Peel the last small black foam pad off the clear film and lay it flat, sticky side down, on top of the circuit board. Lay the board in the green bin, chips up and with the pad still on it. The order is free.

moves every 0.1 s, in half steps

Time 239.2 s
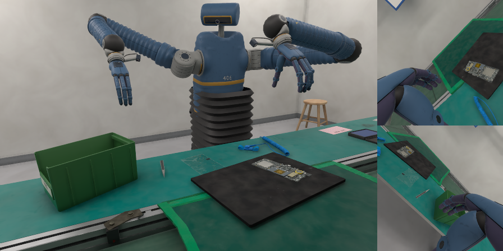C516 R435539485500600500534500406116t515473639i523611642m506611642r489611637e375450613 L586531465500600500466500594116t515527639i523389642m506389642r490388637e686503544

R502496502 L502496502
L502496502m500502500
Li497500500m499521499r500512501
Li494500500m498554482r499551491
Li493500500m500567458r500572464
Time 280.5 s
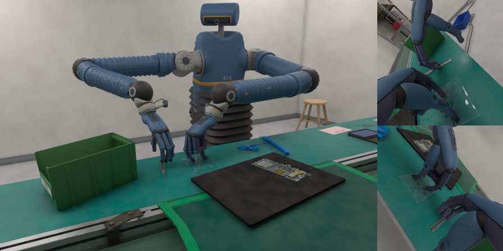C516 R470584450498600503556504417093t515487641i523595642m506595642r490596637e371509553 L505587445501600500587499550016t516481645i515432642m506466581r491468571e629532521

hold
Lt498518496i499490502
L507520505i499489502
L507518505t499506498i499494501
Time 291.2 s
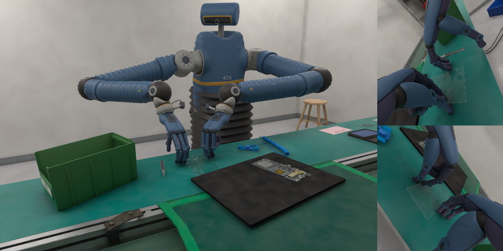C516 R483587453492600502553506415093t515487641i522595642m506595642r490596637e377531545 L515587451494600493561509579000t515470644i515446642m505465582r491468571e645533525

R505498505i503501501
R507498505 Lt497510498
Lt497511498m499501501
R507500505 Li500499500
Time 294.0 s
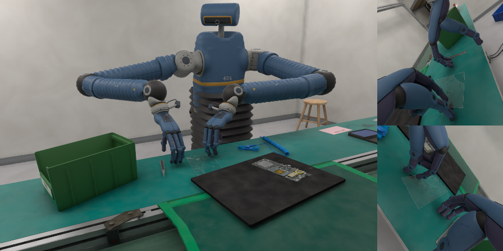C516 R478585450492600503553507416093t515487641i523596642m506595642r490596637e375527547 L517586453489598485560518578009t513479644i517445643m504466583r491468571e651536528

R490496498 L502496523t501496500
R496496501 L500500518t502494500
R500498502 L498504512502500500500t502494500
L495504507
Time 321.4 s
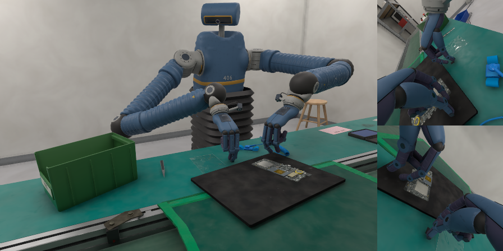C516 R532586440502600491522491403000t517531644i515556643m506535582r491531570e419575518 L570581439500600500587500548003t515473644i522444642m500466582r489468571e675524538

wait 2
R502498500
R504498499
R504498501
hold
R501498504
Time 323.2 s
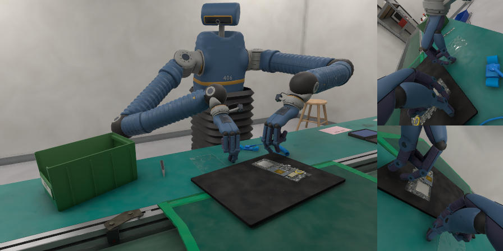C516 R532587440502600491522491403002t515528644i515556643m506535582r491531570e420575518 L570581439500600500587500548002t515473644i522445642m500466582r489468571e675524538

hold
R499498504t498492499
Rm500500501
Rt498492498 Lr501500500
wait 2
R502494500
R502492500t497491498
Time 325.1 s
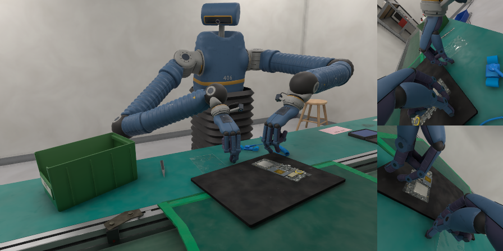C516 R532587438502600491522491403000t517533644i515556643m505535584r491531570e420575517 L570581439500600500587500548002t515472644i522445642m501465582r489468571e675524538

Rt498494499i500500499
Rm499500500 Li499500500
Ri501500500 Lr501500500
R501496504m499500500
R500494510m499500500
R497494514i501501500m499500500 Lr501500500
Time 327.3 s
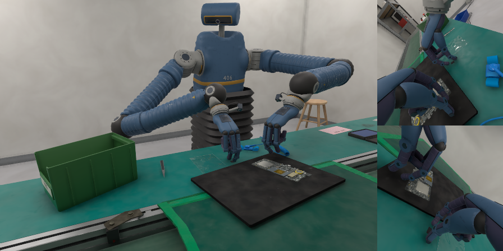C516 R532587440502600491522491403006t514524644i521556642m501535584r491532571e419576518 L569581439500600500587500548003t515472644i520444642m501465582r491468570e675524538

R503496496t500500499
Rt501502500
R502496498 Li500501500
Rr499500500
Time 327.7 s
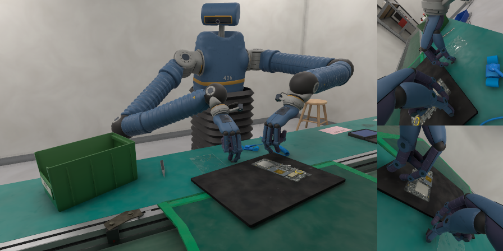C516 R532587439502600491522491403004t515527644i522556642m500535584r491532571e420576518 L570581439500600500587500548003t515472644i521444643m501465582r491468570e675524538

hold
Ri501500500
Rr499499500
R500494502
R502492500
R502492498
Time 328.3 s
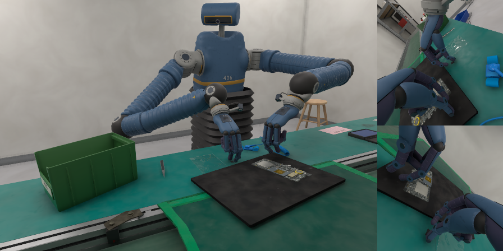C516 R532586439502600491522491403004t515526644i523557642m500535584r489531571e420576517 L570581439500600500587500548003t515472644i521445643m501465582r491468570e675524538

R503496496
hold
R502496500
hold
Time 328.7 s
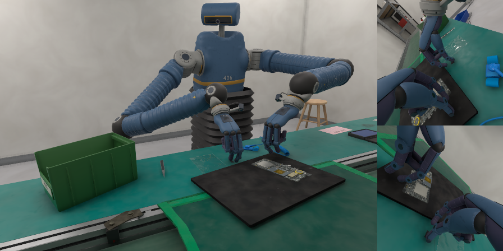C516 R533586438502600491522491403004t515526644i523557642m500535584r489531571e421576517 L570581439500600500587500548003t515472644i521445643m501465582r491468570e675524538

R501498504
hold
R499498504
R499498504m500500499
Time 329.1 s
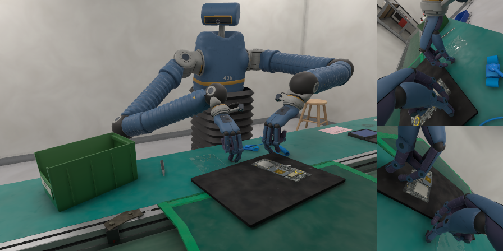C516 R533586439502600491522491403004t515526644i523557642m500535584r489531571e421576517 L570581439500600500587500548003t515472644i521445643m501465582r491468570e675524538

R501498506m501500500
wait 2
Rm499500500
hold
Ri499500500
R500498502
hold
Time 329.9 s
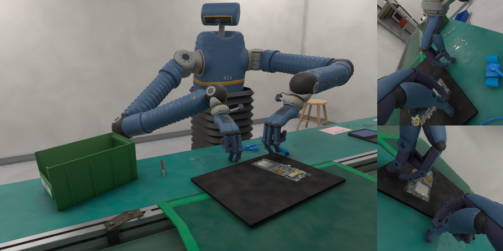C516 R532587439502600491522491403004t515527644i522557642m500535583r489531571e420576518 L570581439500600500587500548003t515472644i521445643m501465582r491468570e675524538

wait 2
Li499501500
R501498504
hold
Rt499500500
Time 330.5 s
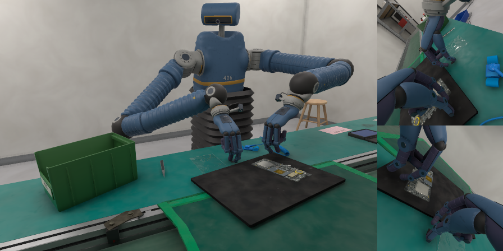C516 R532587439502600491522491403004t515527644i522557642m500535583r489531571e420576518 L570581439500600500587500548003t515472644i520444643m501465582r491468570e675524538

Rt499499500
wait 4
Li500501499
Rt500498500
Lm499500500
hold
R502498502
hold
Ri501500500
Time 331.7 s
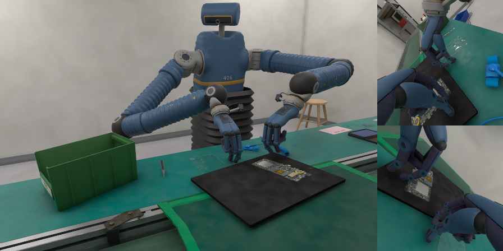C516 R532587439502600491522491403004t515527644i522557642m500535583r489531571e420576518 L569581439500600500587500548002t515472644i521445642m501465582r491468570e675524538

R500498500
Rt500498500
R502496500i499500500
R502496498 Li501500500
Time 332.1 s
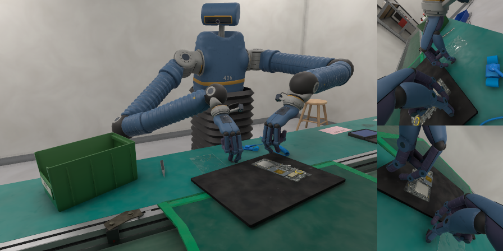C516 R532587439502600491522491403005t515526644i523557642m500535583r489531571e420576517 L570581439500600500587500548002t515472644i521445642m501465582r491468570e675524538

hold
hold
Rt500501500 Li499500500
Rr499500500
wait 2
R502498500t500502500 Lr499500500
Rr501500500
R500498500
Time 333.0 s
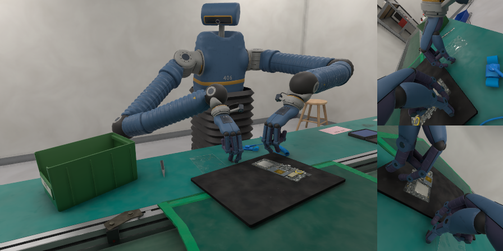C516 R533587438502600491522491403006t515525644i522557642m500535583r488531571e421576517 L570581439500600500587500548002t515472644i521445642m501465582r490468570e675524538

R500498498
Rt500503500
hold
R502498500
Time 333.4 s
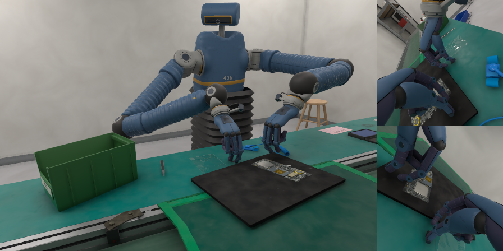C516 R533587438502600491522491403006t515525644i522557642m500535583r489531571e421576517 L570581439500600500587500548002t515472644i521445642m501465582r490468570e675524538

Rt500504500
hold
Rt501504500
hold
R500498502t501504500
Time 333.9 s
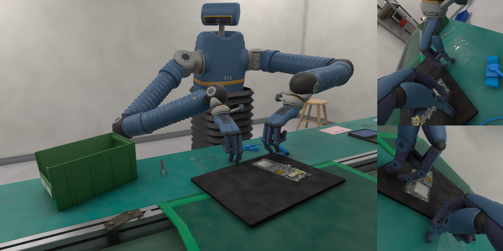C516 R533587438502600491522491403004t515526644i522557642m500535583r489531571e421576517 L570581439500600500587500548002t515472644i521445642m501465582r490468570e675524538

R499498504
hold
R501498504 Li501500500
R501498504
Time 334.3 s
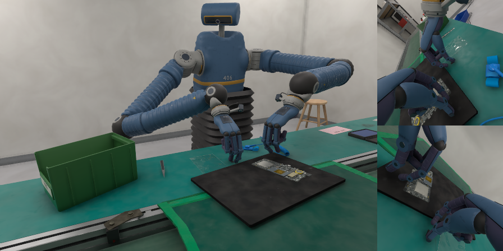C516 R533587439502600491522491403003t515528644i522557642m500535583r489531571e421576517 L570581439500600500587500548002t515472644i522445642m501465582r490468570e675524538

hold
Li499500500
Rt500501500
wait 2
R499498504
Rt501500500
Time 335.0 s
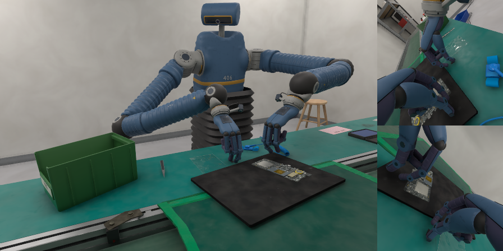C516 R532587439502600491522491403003t515528644i522557642m500535583r489531571e420576518 L570581439500600500587500548002t515472644i521445642m501465582r490468570e675524538

R501498506
Rt500499500
Rt500498500
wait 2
R501498504t499497500
Rt499496500
R501498504
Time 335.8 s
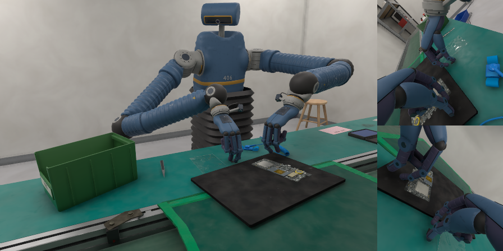C516 R532587439502600491522491403002t515528644i522557642m500535583r489531571e420576518 L570581439500600500587500548002t515472644i521445642m501465582r490468570e675524538

R501498506t500496500i499500500
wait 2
R500498502t500496500
hold
Lr501500500
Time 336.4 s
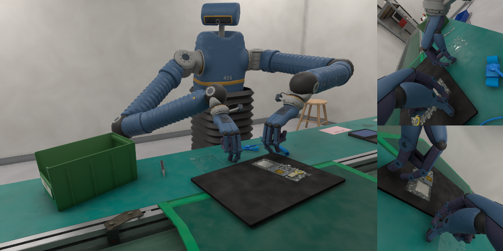C516 R532587440502600491522491403004t515527644i522557642m500535583r489531571e420576518 L570581439500600500587500548002t515472644i521445642m501465582r490468570e675524538

R502494502
R502490502
R502488500488500498500
R502486498476500495500t499500500
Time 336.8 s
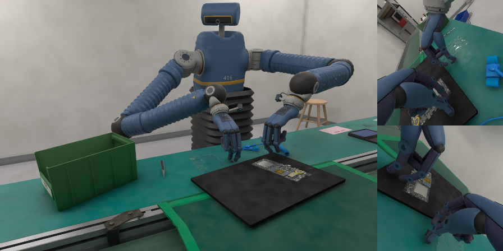C516 R532586439503599486521485403007t515524644i522557642m500535583r489531571e419576518 L569581439500600500587500548002t515472644i521445642m501465582r491468570e675524538

R503486496473500495500t500502500i500499500
R503488494471500494500e482506519
R502494492471500494500m499500500
R502498492473500493500
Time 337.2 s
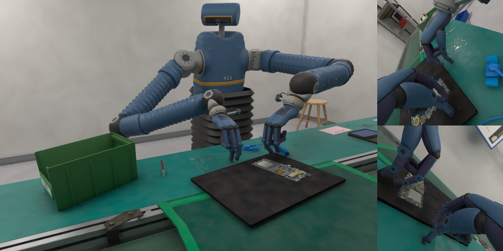C516 R533584436507594465520465409005t515526644i522557643m500535583r489531571e415577523 L570581439500600500587500548002t515472644i521445642m501465582r491468570e675525538

R504500491481500494500t500501500
R503502493488500498500 Li499500500
R503506496
R502510500 Lm501500500
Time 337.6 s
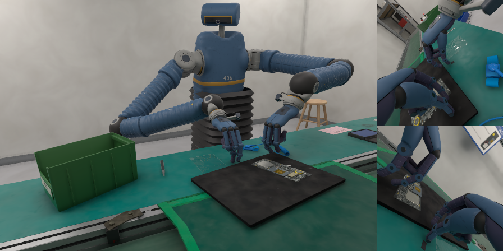C516 R533586434509591459520458412004t515526644i522557642m500535583r489531571e414580526 L570581439500600500587500548003t515472644i521445642m501465582r491468570e675525538

R502510502r499500500
R502512502
R500516500
R500518498t501498500
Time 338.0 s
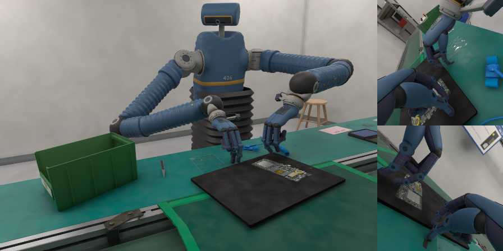C516 R533586435510590459520457412002t514529644i522557642m500534583r488531571e414580526 L569581440500600500587500548003t515472644i520445642m502465582r491468570e675525538

hold
Rt501496501
hold
Rt501495501r501500500
Rt501495500i501500500
R502516500 Li499500500
R502514502t501494500 Lr501500500
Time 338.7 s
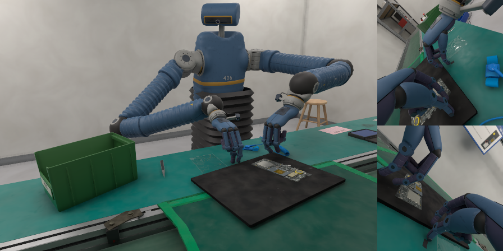C516 R533586435509591459520458411002t515529644i523557643m500535583r489531571e414580526 L570581439500600500587500548003t515472644i520445642m502465582r491468570e675525537

R501514504i499500499 Lm501500500
R501512506t501493500
R500512508t501491500i499500500
R500512508
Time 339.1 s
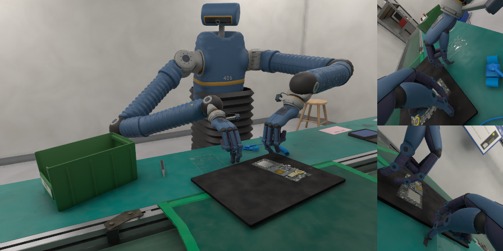C516 R533586436509591459519458412000t515532644i523557642m500535583r489531571e414580527 L570581439500600500587500548003t515472644i520444642m503465582r492468570e675525537

R502510511t501488500 Li499501500
R502510511t501486500
Rt501484500
Rt501482500
Rt500480499
Rt500479499r499500500
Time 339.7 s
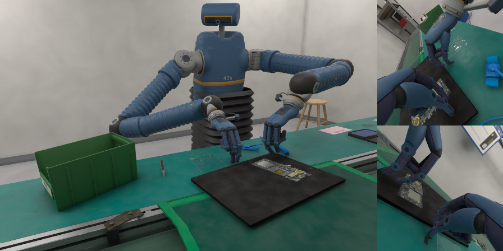C516 R533586436509590458519457412000t515534644i523557642m500535583r489531571e413580527 L570581439500600500587500548003t515472644i519444642m503465582r492468570e675525538

Rt500478499
R503508505508500502500t500476498
R504508503513500505500t500475498 Li499501500
R504506503515500505500t500474498
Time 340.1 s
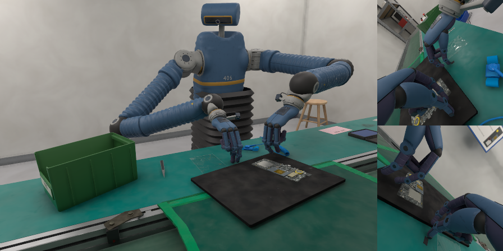C516 R533586436508593463520462410000t515533644i523557642m500535583r488531571e415580526 L570581439500600500587500548002t515472644i518444642m503466582r492468570e675525538

R503504507514500503500t500473497r501500500
R502504509510498502500t500473497
R500504512t500471497m500501500
Rt499471496
